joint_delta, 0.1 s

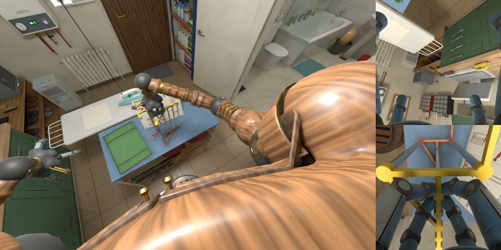R joints 27 46 -74 100 46 -109 93, 634 -30 389, 2 -1 -100, 82 -57 2, 11, tips 0 -15 177, 15 0 177, 1 15 178, -16 0 177. L joints 102 74 -111 132 30 -75 43, 527 560 448, 46 33 -82, -88 3 -48, 195, tips 0 110 179, 110 0 179, 0 -110 179, -110 0 179. Torso joints 750. Base. Camera 96 -23 1116, 43 -20 -88, -42 -91 0

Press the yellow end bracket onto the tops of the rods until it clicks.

R505505488497506510504489t502531477i455495460m496452455r539510469 B500500500
